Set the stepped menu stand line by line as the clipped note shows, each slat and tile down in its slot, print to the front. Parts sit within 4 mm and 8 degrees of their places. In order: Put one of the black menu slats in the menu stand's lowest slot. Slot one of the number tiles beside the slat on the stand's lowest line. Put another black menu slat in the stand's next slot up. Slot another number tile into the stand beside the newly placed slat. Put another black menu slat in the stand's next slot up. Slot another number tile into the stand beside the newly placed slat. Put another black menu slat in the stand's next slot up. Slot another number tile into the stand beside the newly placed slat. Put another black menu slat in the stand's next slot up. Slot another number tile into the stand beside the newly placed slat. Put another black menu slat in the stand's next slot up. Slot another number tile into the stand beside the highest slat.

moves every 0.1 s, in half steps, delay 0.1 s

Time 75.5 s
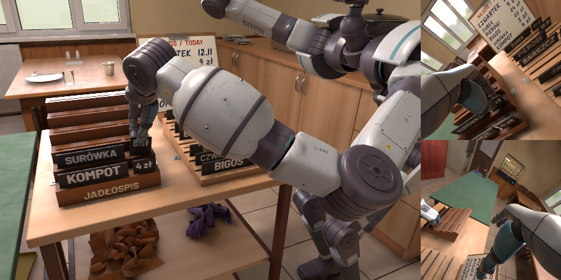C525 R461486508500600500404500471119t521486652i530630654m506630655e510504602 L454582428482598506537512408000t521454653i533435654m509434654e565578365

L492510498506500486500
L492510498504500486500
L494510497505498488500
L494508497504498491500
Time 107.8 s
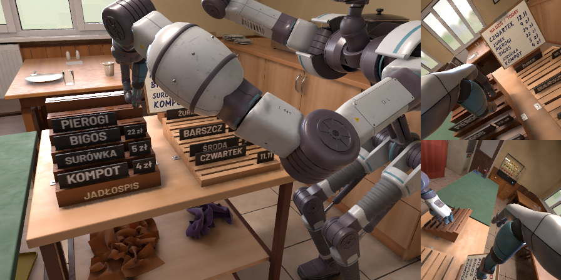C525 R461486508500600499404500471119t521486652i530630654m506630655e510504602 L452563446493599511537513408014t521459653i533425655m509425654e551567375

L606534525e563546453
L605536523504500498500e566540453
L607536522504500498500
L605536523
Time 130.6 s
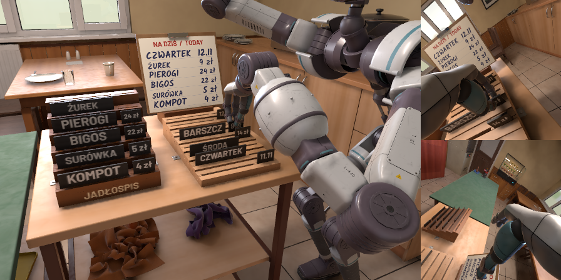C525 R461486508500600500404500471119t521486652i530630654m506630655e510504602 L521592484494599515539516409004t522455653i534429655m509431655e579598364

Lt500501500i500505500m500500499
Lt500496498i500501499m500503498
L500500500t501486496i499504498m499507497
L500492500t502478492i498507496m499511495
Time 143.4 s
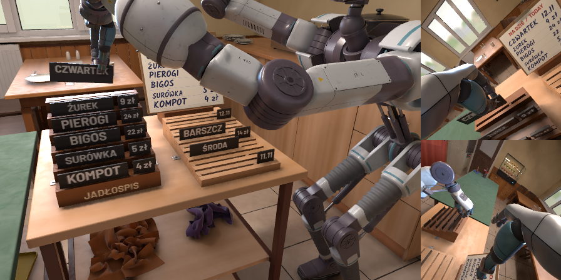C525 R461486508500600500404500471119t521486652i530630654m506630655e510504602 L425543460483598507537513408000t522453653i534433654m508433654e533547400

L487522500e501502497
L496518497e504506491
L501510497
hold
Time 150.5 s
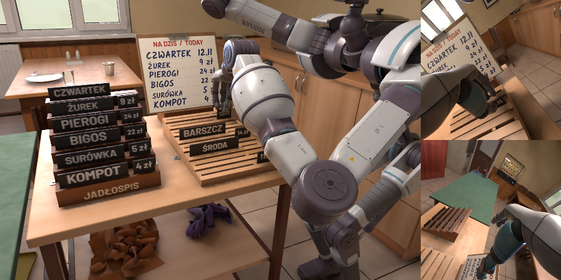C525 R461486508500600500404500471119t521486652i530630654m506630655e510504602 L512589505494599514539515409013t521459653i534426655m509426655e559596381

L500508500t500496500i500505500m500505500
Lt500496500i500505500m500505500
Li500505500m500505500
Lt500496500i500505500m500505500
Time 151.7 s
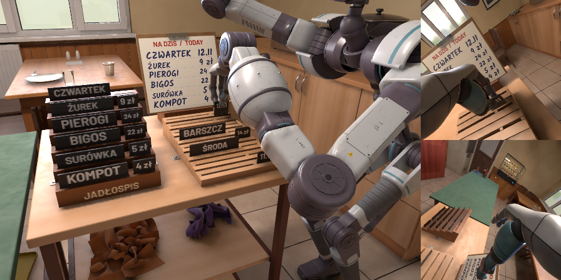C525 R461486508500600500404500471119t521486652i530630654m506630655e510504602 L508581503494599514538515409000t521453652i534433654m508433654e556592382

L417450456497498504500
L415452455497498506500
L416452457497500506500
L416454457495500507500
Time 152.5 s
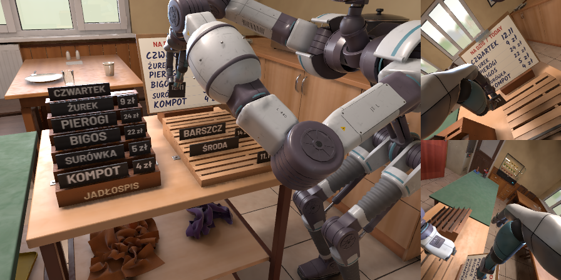C525 R461486508500600500404500471119t521486652i530630654m506630655e510504602 L469559483486599510537514408000t521453652i534433654m508433654e546572384

L416454457495498507500e477446512
L418456458495500507500
L422458460496500509500
L430464463
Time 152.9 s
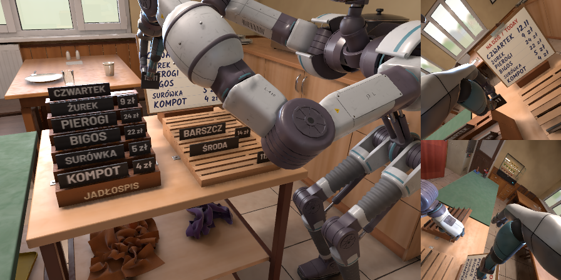C525 R461486508500600500404500471119t521486652i530630654m506630655e510504602 L451549474482598507536513408000t521453652i534433654m508433654e541561388

L438472470497498504500
L447480474
L459488479
L475502486
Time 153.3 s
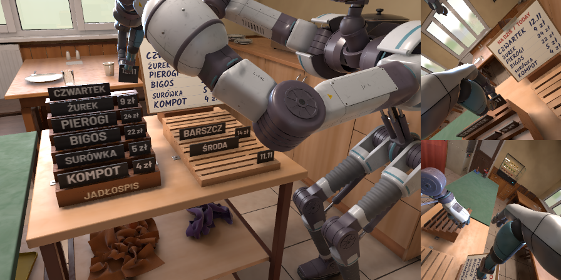C525 R461486508500600500404500471119t521486652i530630654m506630655e510504602 L439544468481598506536513408000t521453652i534433654m508433654e537555393

L487512493
L495514498
L499510498
L500506500
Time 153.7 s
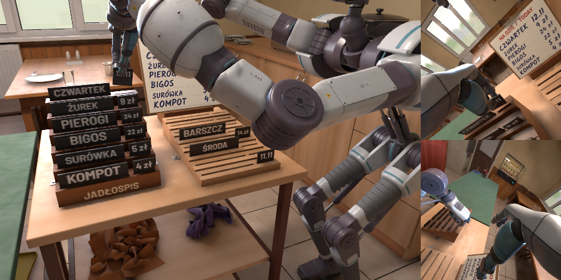C525 R461486508500600500404500471119t521486652i530630654m506630655e510504602 L438547467480598506537513408000t521453652i534433654m508433654e537556393

hold
hold
hold
L502504499
L503508501
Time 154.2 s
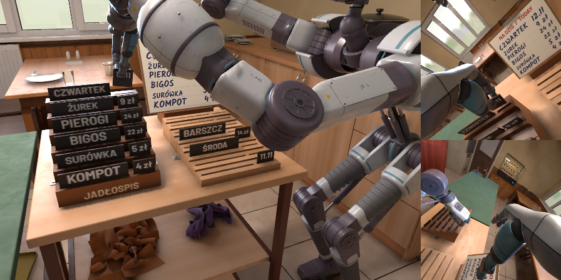C525 R461486508500600500404500471119t521486652i530630654m506630655e510504602 L438547467480598506537513408000t521453652i534433654m508433654e537556393

L503510501
L502510499
L502512499
L500512500
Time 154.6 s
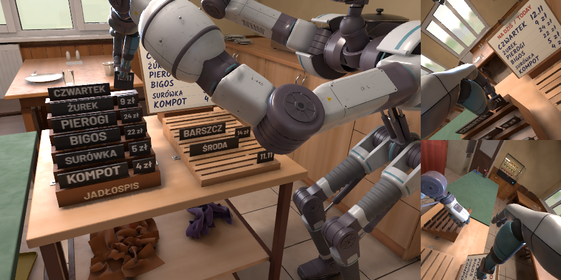C525 R461486508500600500404500471119t521486652i530630654m506630655e510504602 L438549467480598506537513408000t521453652i534433654m508433654e538558392

L499510503
L499510503
L499510503
L503508501502500499500
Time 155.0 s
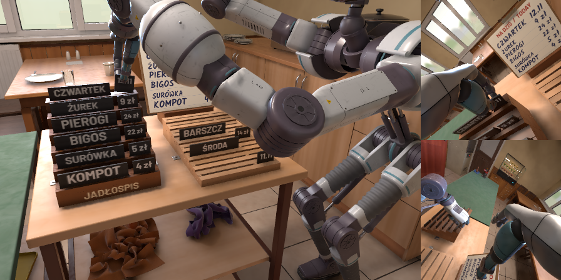C525 R461486508500600500404500471119t521486652i530630654m506630655e510504602 L438552467480598506537513408000t521453652i534433654m508433654e538559392

L504508500503500496500e503502496
L499510498503500494500e498496501
L494508497505502488500
L492510498506502486500
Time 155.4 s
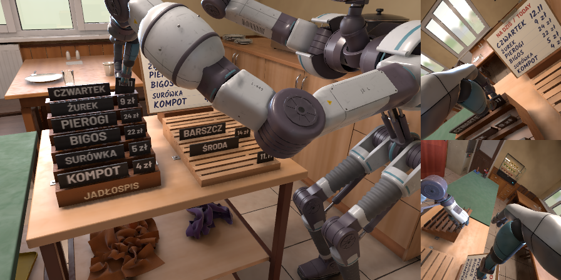C525 R461486508500600500404500471119t521486652i530630654m506630655e510504602 L438553467483598508537513408000t521453653i534433654m508433654e538560392

L492510498507500487500
L495510498505498488500
L495508498503500489500
L496504497
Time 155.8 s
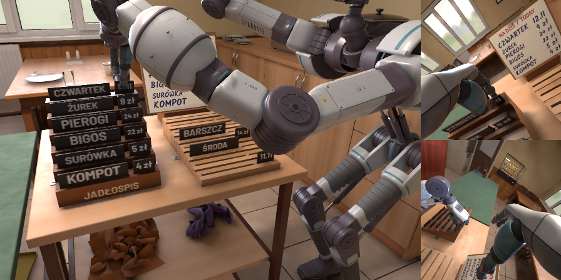C525 R461486508500600500404500471119t521486652i530630654m506630655e510504602 L437556467493599512538514409000t521453652i534433654m508433654e537559395

Lt502479492m500510495
L500502500
hold
Lt501484495i498508497m499507497
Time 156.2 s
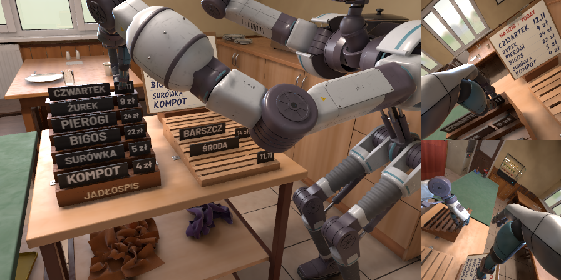C525 R461486508500600500404500471119t521486652i530630654m506630655e510504602 L437556467495599512538513408000t521453652i534433654m510433654e536559396

Lt500494498i499503499m499503499
Lt500501500i500499500m499500500
Lm500499500
Li500499500
Lt500500499i500499500m500499500
Lt500502500i500497500m500497500
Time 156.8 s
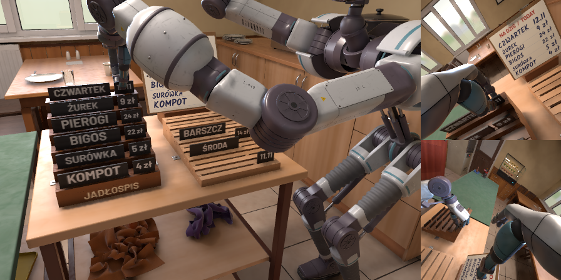C525 R461486508500600500404500471119t521486652i530630654m506630655e510504602 L437556467495599512538513408003t521455653i534432655m509431655e536559396

Lt500507500i500490500m500491499
Lt501511501i500489500m500489500
Lt501512500i500488500m500488500
Lt500511500i500490500m500490500
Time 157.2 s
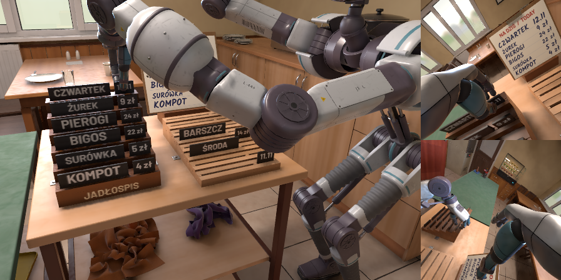C525 R461486508500600500404500471119t521486652i530630654m506630655e510504602 L437556467495599512538513408022t521464653i534421655m509421654e536559396

Lt500506500
Lt500502500
hold
L500496500
L500484500
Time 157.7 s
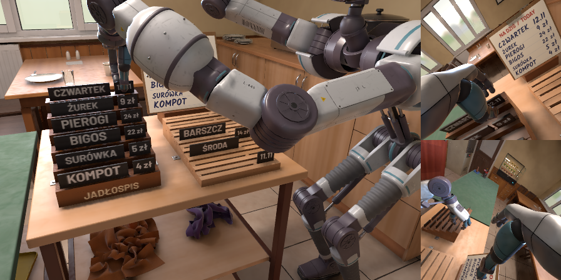C525 R461486508500600500404500471119t521486652i530630654m506630655e510504602 L437556467495599512538513408037t521471653i534413655m509413654e536559396

L501466497
L505442488
L512424476
L523428449
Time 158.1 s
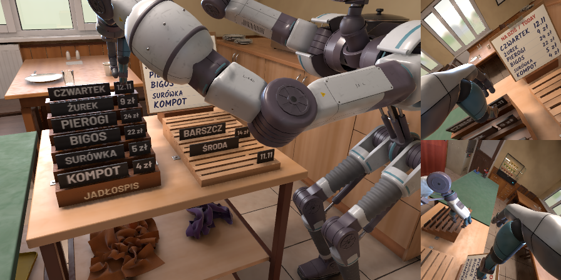C525 R461486508500600500404500471119t521486652i530630654m506630655e510504602 L437549465495599512538513408037t521471653i534413655m509413654e535555396

L533444426e523472454
L537464412
L536478415
L532488424
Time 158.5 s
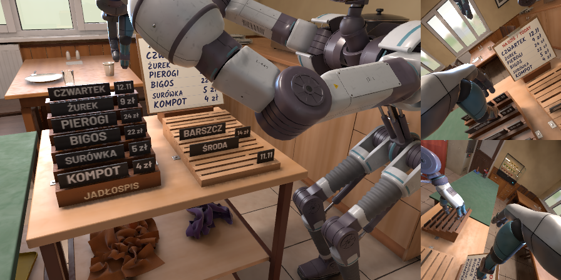C525 R461486508500600499404500471119t521486652i530630654m506630655e510504602 L443536451494599512538513408037t521471653i534413655m509413654e539549388

L527490436
L523494449
L519494458
L513496470
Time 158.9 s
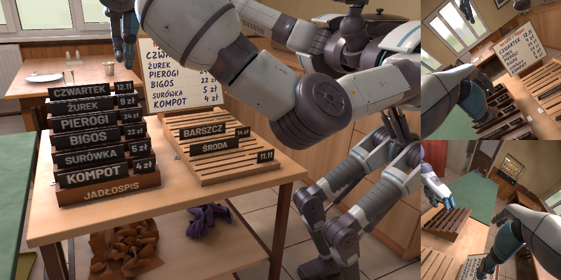C525 R461486508500600499404500471119t521486652i530630654m506630655e510504602 L449534437494599512538514408037t521471653i534413655m509413654e545550380

L507498480
L503500489
hold
hold
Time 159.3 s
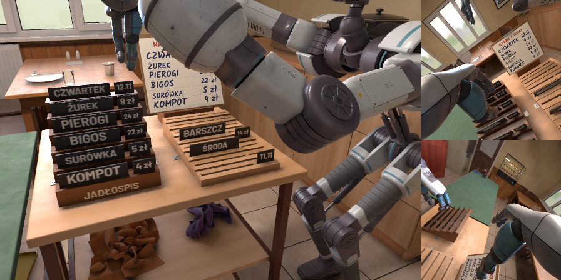C525 R461486508500600500404500471119t521486652i530630654m506630655e510504602 L451534432494599512538513408037t521471653i534413655m509413654e547550377

hold
hold
hold
hold
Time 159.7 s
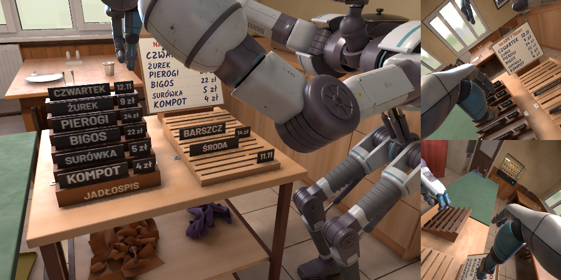C525 R461486508500600500404500471119t521486652i530630654m506630655e510504602 L451534432494599512538513408037t521471653i534413655m509413654e547550378

hold
hold
hold
hold
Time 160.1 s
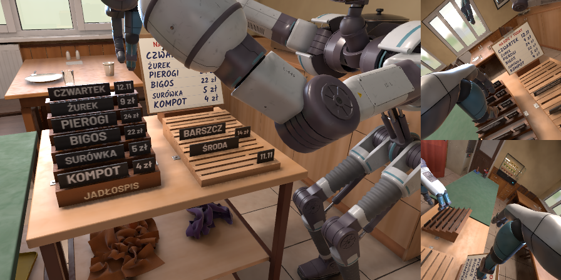C525 R461486508500600500404500471119t521486652i530630654m506630655e510504602 L451534432494599512538513408037t521471653i534413655m509413654e547550378

done
